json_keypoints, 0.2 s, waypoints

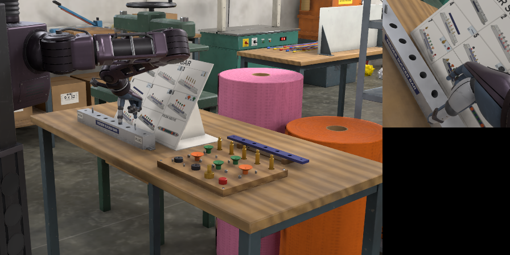R 443 -107 76, 0 0 -100, 100 -2 0, 52, tips 13 -6 104, 13 81 105, 5 37 62, -8 33 55, -18 32 50. Base. Camera -1039 -1154 550, 85 46 -27, 48 -88 0
{"arm": {"points": [442.7, -107.2, 196.2, 406.9, -106.6, 76.2, 478.5, -108.0, 76.1], "thumb": [12.6, -5.6, 104.3], "index": [12.9, 80.6, 105.4], "middle": [5.2, 36.5, 62.2], "ring": [-8.0, 33.4, 55.2], "little": [-17.9, 32.4, 49.6]}, "base": [0.0, 0.0, 0.000]}

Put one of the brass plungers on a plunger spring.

{"arm": {"points": [422.8, -180.7, 231.3, 401.6, -180.2, 111.3, 444.1, -181.1, 111.3], "thumb": [12.6, 15.7, 104.5], "index": [12.9, 60.5, 105.5], "middle": [5.1, 36.2, 62.4], "ring": [-8.0, 33.5, 54.2], "little": [-17.8, 32.4, 49.7]}, "base": [0.3, 0.3, 0.000]}
